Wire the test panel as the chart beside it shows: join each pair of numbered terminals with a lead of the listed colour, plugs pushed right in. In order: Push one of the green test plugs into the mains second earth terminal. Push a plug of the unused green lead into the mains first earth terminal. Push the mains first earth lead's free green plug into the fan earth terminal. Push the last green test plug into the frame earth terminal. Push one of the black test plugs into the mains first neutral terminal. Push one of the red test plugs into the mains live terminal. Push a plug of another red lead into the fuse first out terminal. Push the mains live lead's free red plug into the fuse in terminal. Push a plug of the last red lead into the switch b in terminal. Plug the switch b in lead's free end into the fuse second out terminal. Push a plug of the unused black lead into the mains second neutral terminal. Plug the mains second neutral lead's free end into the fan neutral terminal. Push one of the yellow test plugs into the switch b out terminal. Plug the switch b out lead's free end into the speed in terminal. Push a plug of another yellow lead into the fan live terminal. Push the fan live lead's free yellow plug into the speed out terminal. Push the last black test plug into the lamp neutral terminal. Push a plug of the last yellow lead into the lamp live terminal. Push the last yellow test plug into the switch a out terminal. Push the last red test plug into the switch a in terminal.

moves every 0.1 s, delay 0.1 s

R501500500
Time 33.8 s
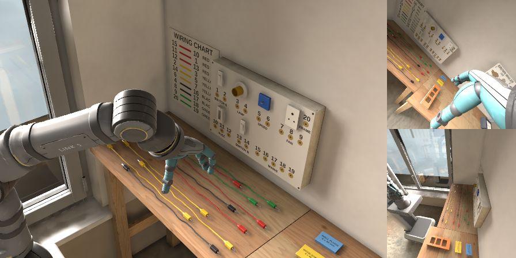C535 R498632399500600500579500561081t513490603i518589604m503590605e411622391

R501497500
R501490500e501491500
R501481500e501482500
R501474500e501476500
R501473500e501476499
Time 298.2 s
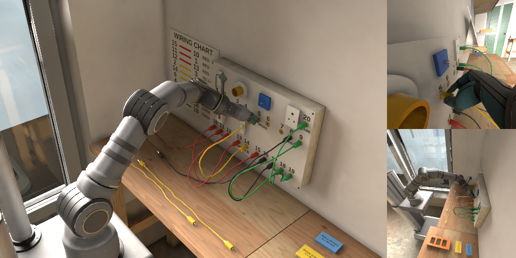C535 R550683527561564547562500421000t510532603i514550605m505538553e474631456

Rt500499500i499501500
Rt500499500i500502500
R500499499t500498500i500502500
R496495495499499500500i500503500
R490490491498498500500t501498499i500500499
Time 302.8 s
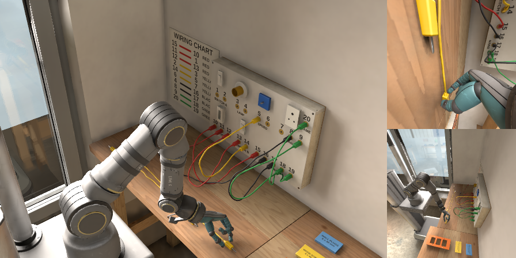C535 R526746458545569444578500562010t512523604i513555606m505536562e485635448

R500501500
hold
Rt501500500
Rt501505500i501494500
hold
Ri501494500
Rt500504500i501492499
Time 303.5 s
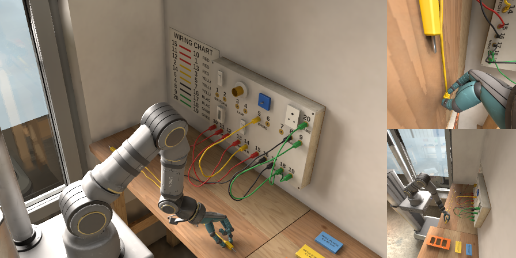C535 R526746458545569444578500562006t512526604i513553606m505537562e485636448

Rt500504500i501491499
Rt500504500i501491499
Rt500501500i501493499
Rt501508497i502488495m500500499
Rt502515494i504481492m500500497
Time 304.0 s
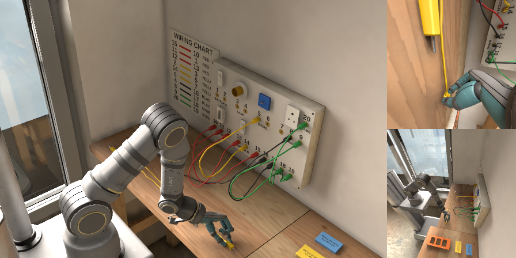C535 R526746458545569444578499562002t512529605i513550607m505537562e485636448

Rt503520491i505477489
R499498499t502519492m500500497
R498492500i501477489m500500497e496491493
R500477500500501500500t503516494i504480492
R499465500501501500500t502510497i503486495m500500497
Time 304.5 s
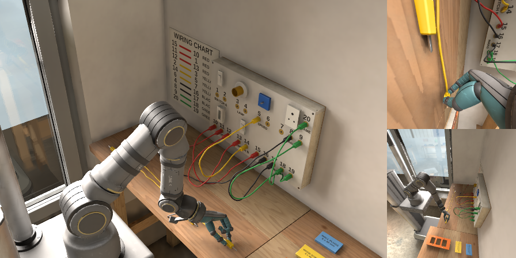C535 R526745458545569444578500562000t512530604i513549606m505537558e484634448

R499455501503502500500t501509497i502489496
R501446503506504501500m500500498
R503440504511507501500m500500498
R504436507516510500500t501511497i502488496m500500498
R506435509521511499500t501510497i502489496
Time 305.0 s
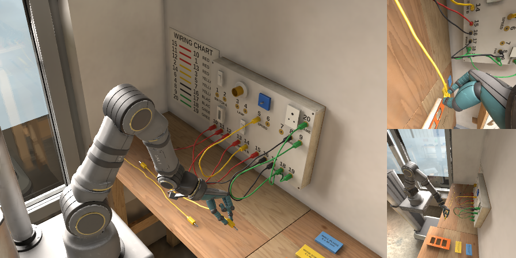C535 R526721460541575448582494557001t512529604i514549606m505537555e467618438

R508436512524511499500m500501498
R509439516524506497500
R509444520522499494500t501512496i501487495
R508453521517491491500t502514495i502485494
R506465520511484488500t502512496i502487495
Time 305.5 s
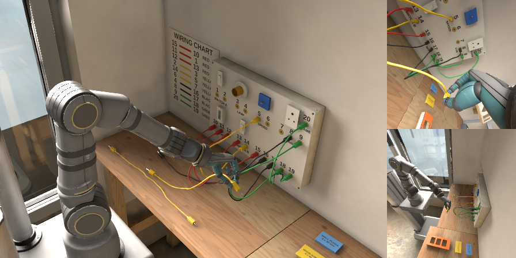C535 R529695466540587472586474543001t511529604i514548606m505538553e442610427

R504476518505479486500t502511497i502488496
R503484518500476486500
R503489517496476487500
R504492516494476487500t501510497i500489497
R505495515492475488500
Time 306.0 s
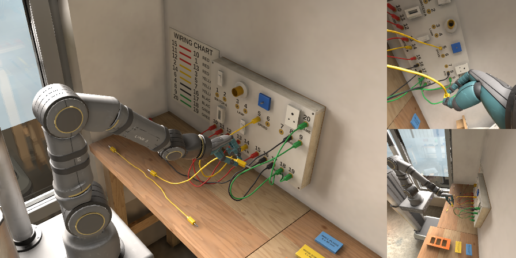C535 R532682477564577497558454567001t511529604i515548606m505538552e436609424

R505497514491475489500t502510497i501489496
R506498513490475490500
R507499512489475491500
R509500512488475492500
R510500511488475493500
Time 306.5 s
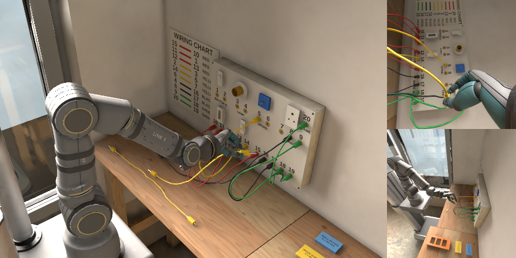C535 R534681483574567512523459588002t511529604i514548606m505538552e442610424

R511500511487475494500
R512500510487475495500t502511496i502488496
R514500511486475495500i502489496
R516500510487476496500
R518500511487475497500i501488496
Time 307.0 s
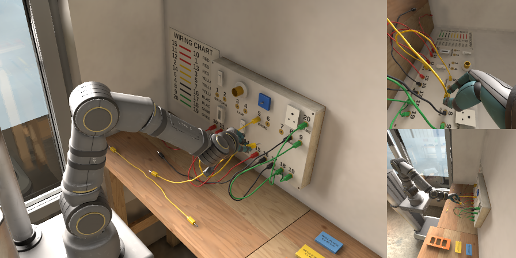C535 R540680489571564529478480596001t511529604i514548606m505538552e452611428

R520500513487475499500t502513496i501486495
R523501514488475499500t502515495i501484494
R526502516490477500500t503517494i503482492
R527503517493480500500t503519493i504480491
R527503519496485500500t503521492i504478490
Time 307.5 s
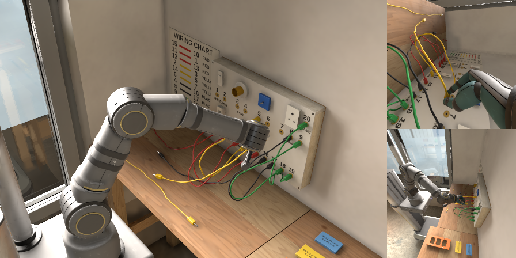C535 R550681496558570542443498582001t510529604i513548606m505538552e468617434

R523503518498491499500
R518502516t504521492i504479491
R512501511t505520492
Rt506514495i502485494
Rt505509497i502490496
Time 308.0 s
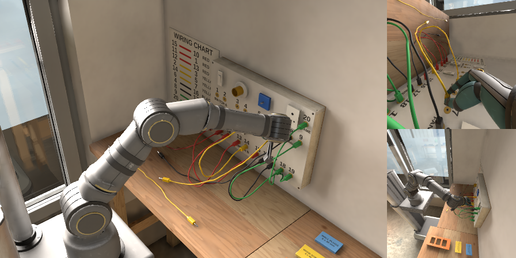C535 R559683503553571546434500575000t508530604i513548606m505538552e481628440

R500499500
hold
hold
hold
hold
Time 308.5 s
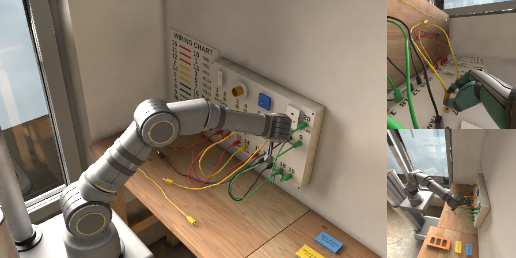C535 R559683503553571546434500575001t510529604i515548606m505538552e481628440

hold
hold
hold
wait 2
R501500498
R502500496
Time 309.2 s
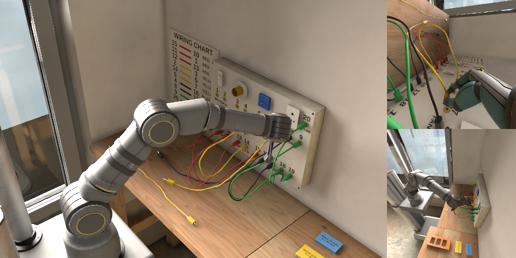C535 R559683503553571546434500575001t510529604i515548606m505538552e481628440

R502500496
hold
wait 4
R500500499
hold
hold
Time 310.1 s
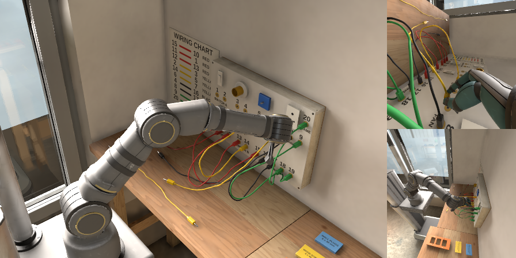C535 R560683502553571546434500575001t510529604i515548606m505538552e481628440

R500500500
hold
hold
R501499501
R503498502
R504498503
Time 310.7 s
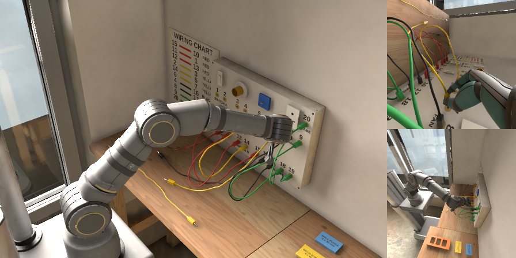C535 R560683502553571546434500575001t510529604i515548606m505538552e481628440

R504499503
R504499503
R504500503
R504499503
R500500500t503514496i500488496
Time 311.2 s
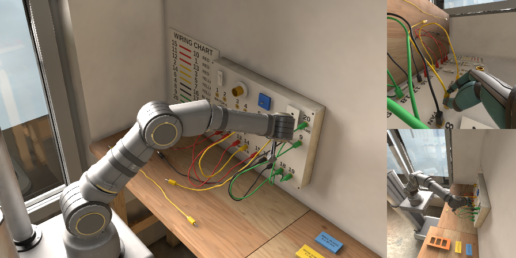C535 R561682503553571546434500575001t511529604i515548606m505538552e483630441

Ri501488496
hold
R501500500i502486495
hold
hold
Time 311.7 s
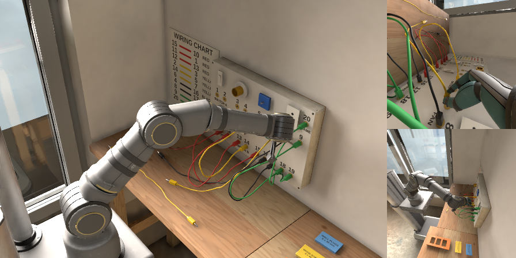C535 R561682503553571546434500575001t511530604i514549606m505538552e483629441

Rt503515495i503484494
Rt503518493i503481492
R499500499t503520492i503479491
R497500497500500501500t503515494i500484493
R497499496t505508497i496491496
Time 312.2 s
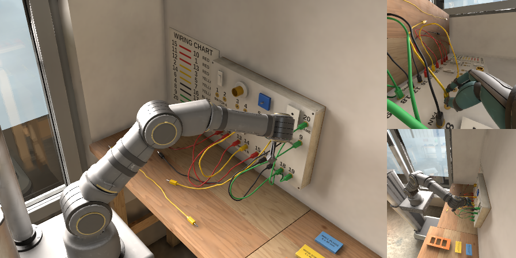C535 R561683503553571546434500575000t509531604i519547606m505538552e482629441

R498499496t507508498
R499500498
hold
hold
hold
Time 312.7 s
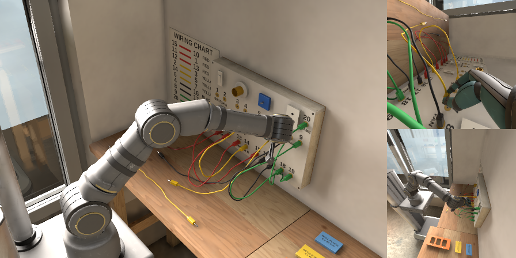C535 R560683502553571547434500575002t512529604i514549606m505538552e482628440

hold
hold
R499501501
R498502503
R498502504
R500501503t501511496
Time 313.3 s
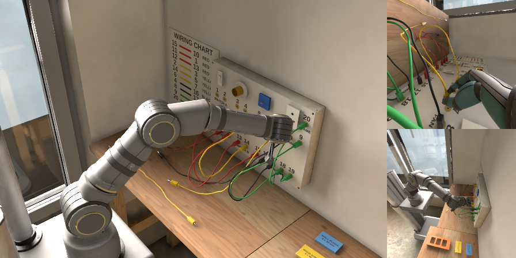C535 R560683502553571546434500575002t513529605i514549606m505538552e482628440

R502500502
R503500502
R504500503
R504499503
R504499503
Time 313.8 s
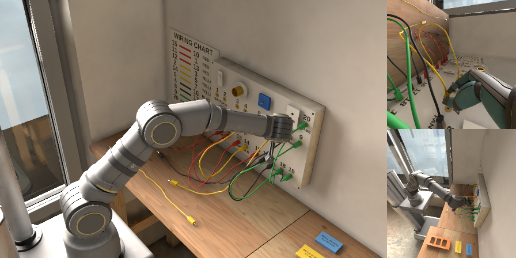C535 R560683504553571546434500575001t512530604i514549606m505538552e482629441

R503499503
R502500502
hold
R502500501t500512496i501487496
Rt500514495i501485495
R500500500t500516494i502483494
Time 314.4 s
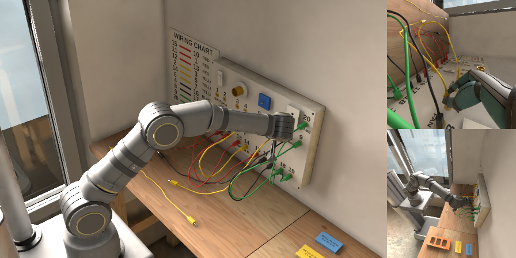C535 R561683505553571546434500575001t513530604i514549606m505538552e483630442

Rt501517494i503482493
hold
hold
hold
hold
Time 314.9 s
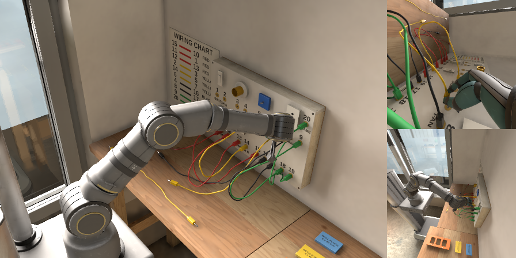C535 R561683505553571546434500575000t511531604i515549606m505538552e483630441

R502499502499501501500t501513495i501485494
R503498504498502502500t501512496i500486495
R505498506498503502500t501514494i501484493
R507499507t501518493i501481492
R508500507499501501500t502520491i503478490
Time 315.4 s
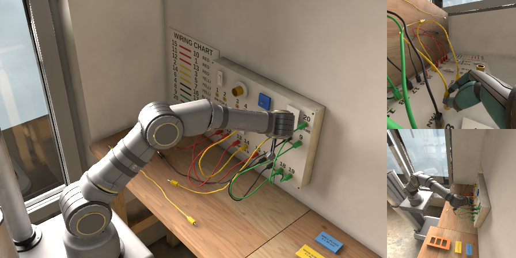C535 R562683505552573545435500576000t512530604i514549606m505538552e483631442

R508500506t502523489i501476488
R508500507t502524488i498474486
R510501508t503526487i503470484
R511501508t504525488i505469483
R511501508
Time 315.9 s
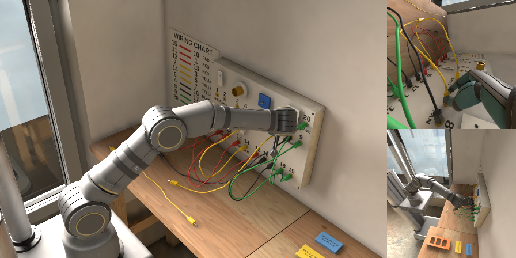C535 R564682507552574543436500577000t514532603i515549606m505538552e486634444

R509501506
hold
hold
hold
hold
